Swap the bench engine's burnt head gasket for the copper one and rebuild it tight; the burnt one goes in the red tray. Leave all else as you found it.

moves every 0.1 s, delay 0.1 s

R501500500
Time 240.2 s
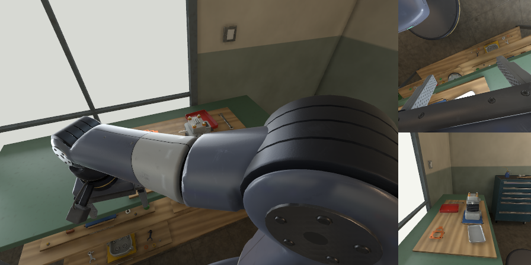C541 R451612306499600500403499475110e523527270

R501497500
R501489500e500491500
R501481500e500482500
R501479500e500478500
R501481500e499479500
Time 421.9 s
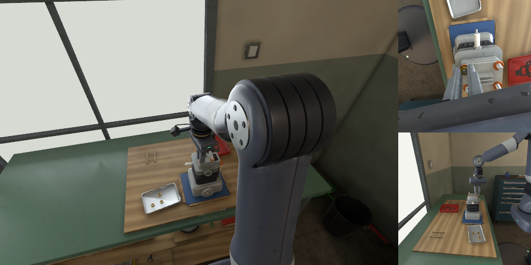C541 R502631364500600500453500588013e523532293

R500498500500442500500
R500496500500441500500
R501494500500441500500
R501494500500442501500
R501496500499441501500
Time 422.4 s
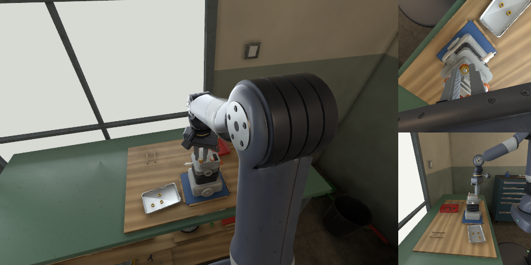C541 R502630364500600500400500498018e523531292

R500498499499442500500
R500500499500440500500
R501500499500440500500
R501500500500441500500
R501500500500441501500
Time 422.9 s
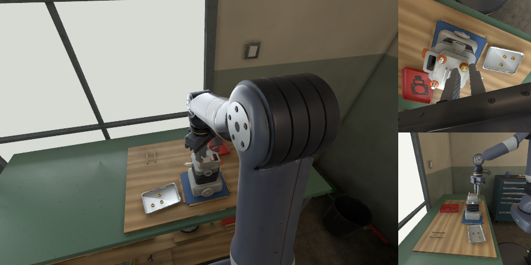C541 R502629364500600500448500415018e523531292

R501501500500441501500
R501502499500441500500
R500504499500441500500
R500505500500440500500
R501504500500441500500
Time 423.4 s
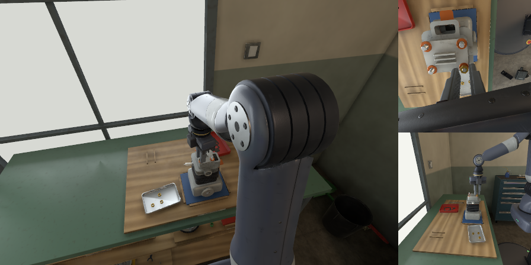C541 R502630364500600500555500416018e523531293

R501502499499445501500
R501500499499458501500
R500499500500478500482
R500499500501512500500
R501499500501543500500
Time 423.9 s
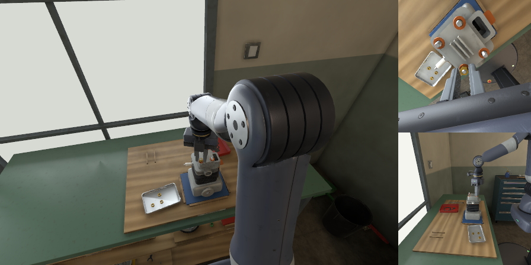C541 R502632364500600500598500482013e523532293

R501499500500556500500
R501499500500558500500
R501499500500559499500
R501499500500560499500
R501499499500559499500
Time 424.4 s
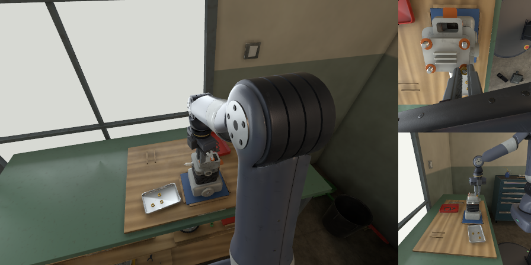C541 R502632364500600500532500405012e523532294

R501499499500558499500
R501499499500560499500
R501499499500559499500
R501499499500560499500
R501499499500559499500
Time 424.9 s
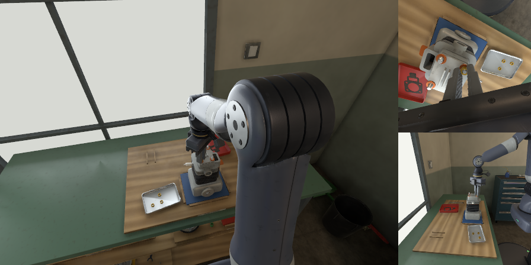C541 R502632364500600500428500430012e523532294

R501499499501558499500
R501499499501559499500
R501499499500559500500
R501499499500560500500
R501499499500558499500
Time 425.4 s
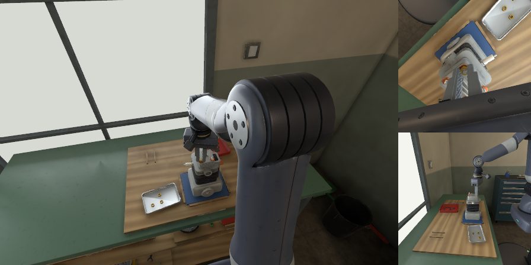C541 R502632364500600500403500524012e523532293

R500499499500555499500
R500499499500542500500
R500499499500522500510
R500499499500488500506
R501499500500457500500
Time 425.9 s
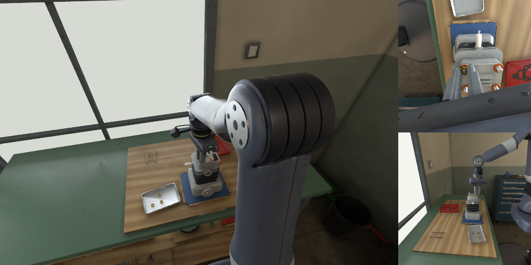C541 R502632364500600500453500588017e523532293

R501498500500444501500
R501496499500441501500
R501495499500441500500
R501494500500441500500
R500496500500440500500
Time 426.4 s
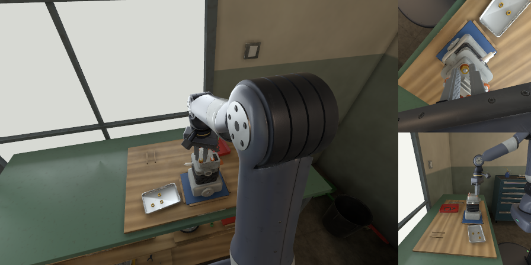C541 R502630364500600500401500510018e523531293

R500499500500441500500
R500500499499441500500
R501500499499441500500
R501500500500440501500
R501500500500442501500
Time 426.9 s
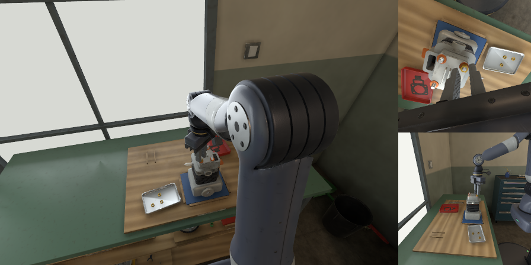C541 R502629364500600500458500409018e523531292

R501500499500440500500
R501501499500440500500
R500504500500442500500
R501506500500440501500
R501504499499441501500
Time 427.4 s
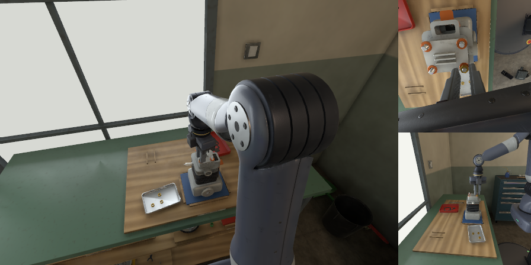C541 R502631364500600500564500423018e523532293

R501501499500445500500
R500500500500458500500
R500500500500473500500
R501500500500487500500
R501499499
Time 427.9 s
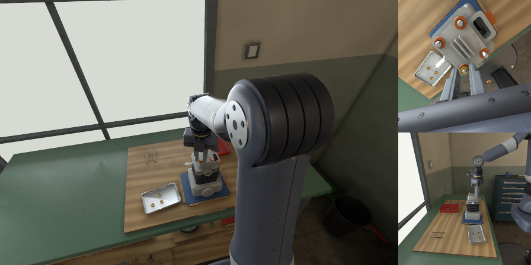C541 R502632364500600500600500490018e523532294

hold
hold
R500500500500525500482
R500500500500550500500
R501500500501559500500
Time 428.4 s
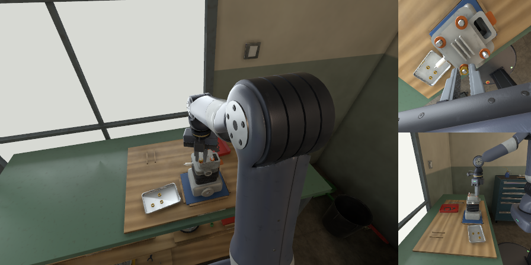C541 R502632364500600500597500477014e523532294

R501500500501559500500
R501500499500558500500
R501500499500560499500
R501500499500559499500
R501500499500559500500
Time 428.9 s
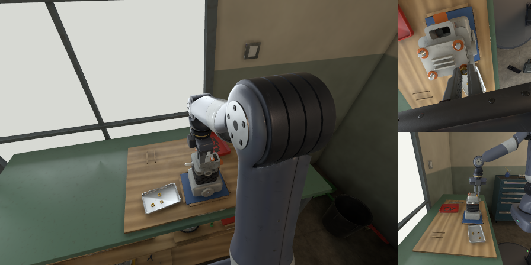C541 R502632364500600500521500402012e523532293

R501500499500558500500
R501500499500559500500
R501500499500560500500
R501500499500560499500
R501500499500559499500
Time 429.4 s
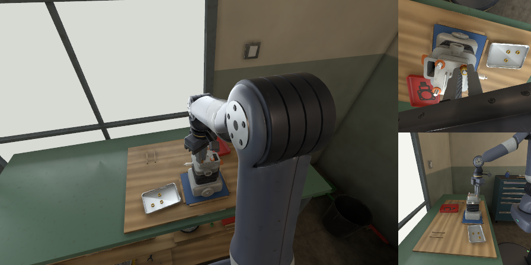C541 R502632364500600500421500439012e523532293

R501500499500560500500
R501500499500559500500
R501500499500559500500
R501500499500559499500
R501500499500556499500
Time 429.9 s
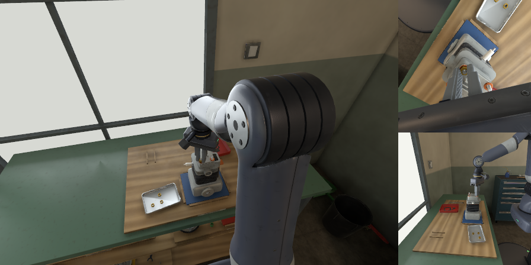C541 R502632364500600500416500554012e523532293

R501500499500543500500
R501499499500523500510
R501499499500488500506
R500499500500457500500
R500498500500443500500
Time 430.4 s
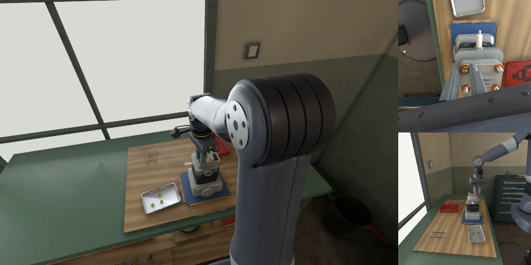C541 R502632364500600500444500583018e523532293

R500496500500441500500
R501494500500440501500
R501494500499440501500
R501496499499441500500
R500499499500442500500
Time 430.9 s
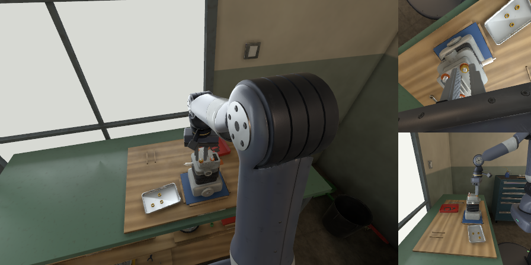C541 R502630364500600500401500487018e523531293

R500500499500441501500
R501500500500440501500
R501499500500440500500
R501500500500440500500
R501501499500441500500
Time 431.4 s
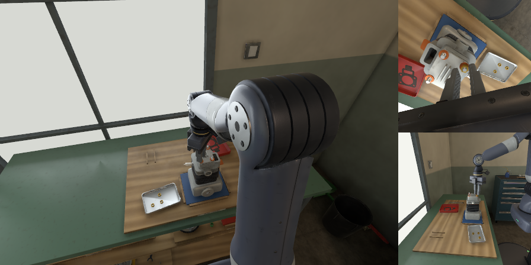C541 R502629364500600500468500405018e523531292

R501502499500442500500
R500503500500442501500
R500505500500441501500
R501504500500441500500
R501502499500443500500
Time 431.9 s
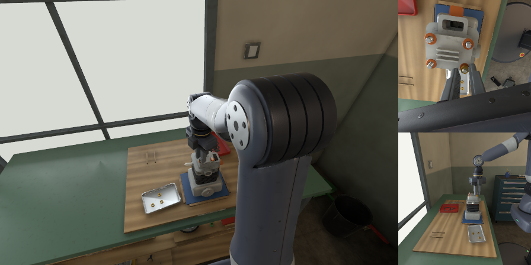C541 R502631364500600500572500430018e523532293

R500500499500457500500
R501500500500478500482
R501500500500513500500
R501500500500544500500
R501499499500556500500
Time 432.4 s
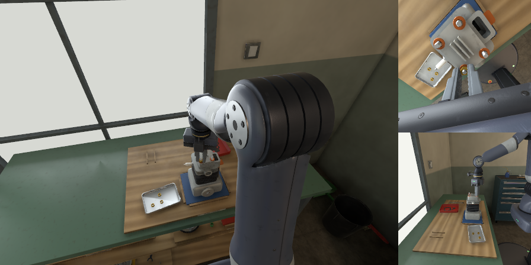C541 R502632364500600500597500475013e523532294

R501499499500558500500
R501499499500559499500
R501499499500558499500
R501499499500560499500
R501499499500559499500
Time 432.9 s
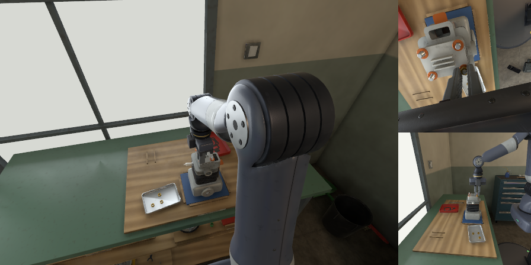C541 R502632364500600500511500401012e523532294

R501499499500559499500
R501500499500559499500
R501500499500559499500
R501500499500560499500
R501500499501559500500
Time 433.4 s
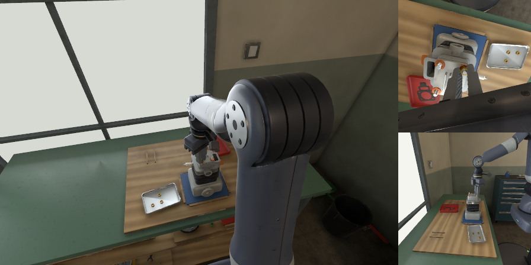C541 R502632364500600500421500439012e523532294

R501500499501558500500
R501499499500558499500
R501499499500558499500
R501499499500560499500
R501499499500557500500
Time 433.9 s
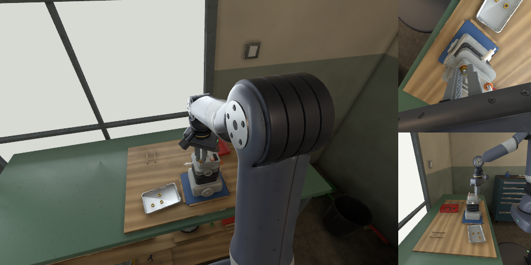C541 R502632364500600500416500554012e523532294

R501499499500542500500
R501499499500526500500
R501499499500512500500
R501499499500504500500
hold
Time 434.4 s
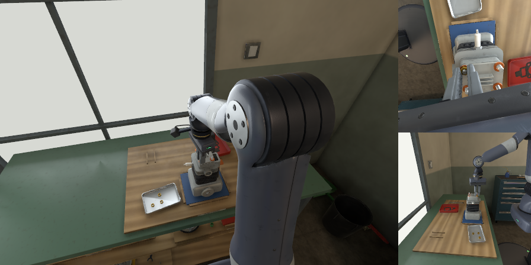C541 R502632364500600500457500591012e523532294

hold
R501499499500475500510
R501499499500450500506
R500498500500442500500
R500496500500441500500
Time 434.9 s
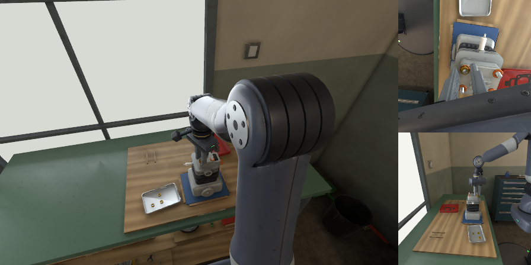C541 R502632364500600500428500570021e523532294

R500494500500441501500
R501494499500440501500
R501496499500440500500
R501499500500441500500
R500500500499440500500
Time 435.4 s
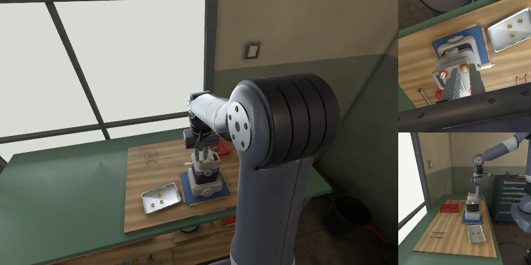C541 R502630364500600500410500455018e523531292

R501500500499441500500
R501499500500442500500
R501500499500440501500
R500501499500441501500
R501502500500441500500
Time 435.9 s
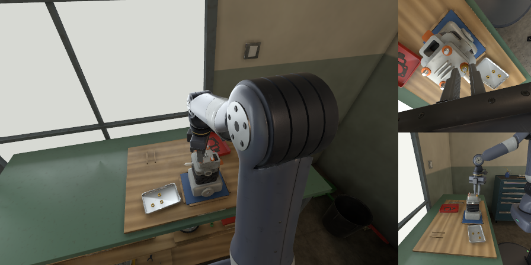C541 R502630364500600500491500400018e523531293

R501504500500441500500
R500505499500441501500
R500504499500441501500
R501502500500444500500
R501500500500457500500
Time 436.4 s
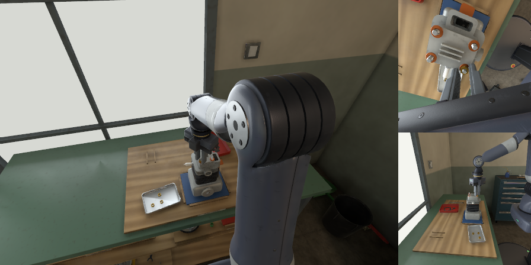C541 R502632364500600500591500458018e523532294

R500499499500479500482
R501499499500512500500
R501500500500543500500
R501500500500557500500
R501500500500560500500
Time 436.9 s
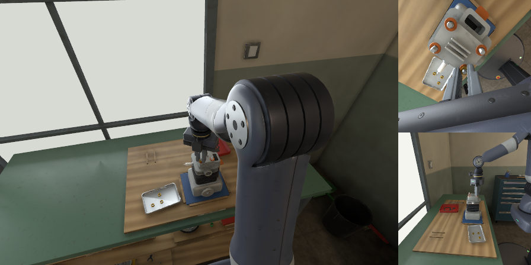C541 R502632364500600500590500456012e523532294

R501500500500559499500
R501500500500559499500
R501500500500559499500
R501500499500559499500
R501500499500559499500
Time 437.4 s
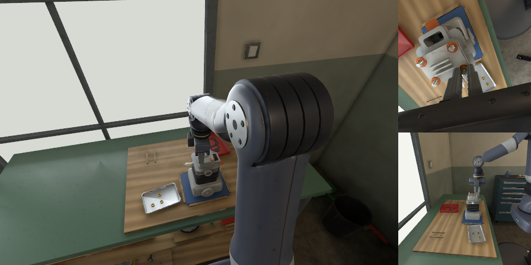C541 R502632364500600500499500400012e523532294

R501500499500559499500
R501500499500559499500
R501500499500560499500
R501500499501558499500
R501500499501559499500
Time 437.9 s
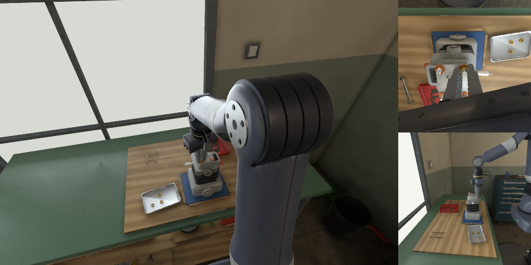C541 R502632364500600500405500468012e523532294

R501500499500558500500
R501500499500559500500
R500500499500560500500
R500500499500557500500
R500500499500543499500
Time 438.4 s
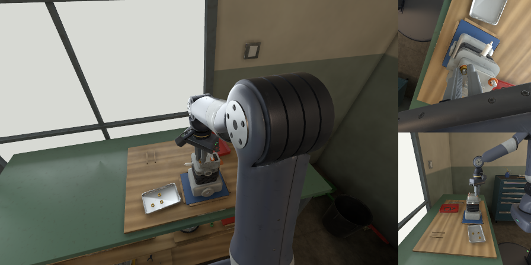C541 R502632364500600500430500571012e523532294

R500500499500522500510
R500500499500488500506
R500499499500456500500
R501499500500442500500
R501499500500443501500
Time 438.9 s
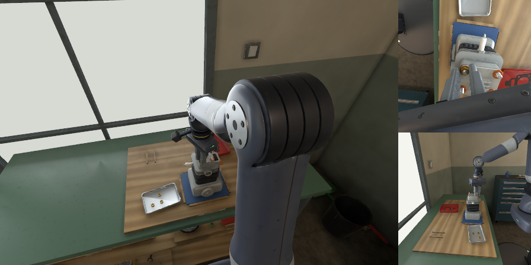C541 R502632364500600500428500570018e523532294

R501500500500458501500
R501500500500477500482
R500500500500511499500
R500499499500539500500
R500499499500540500500
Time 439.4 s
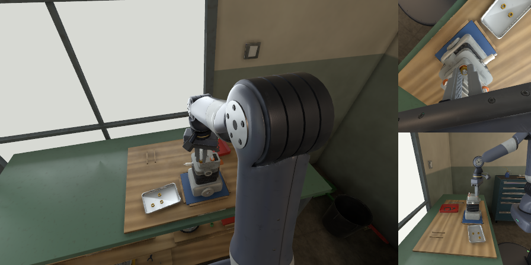C541 R502632364500600500405500532012e523532294

R501499499500527500500
R501499499500512500500
hold
hold
R500499499500475500510
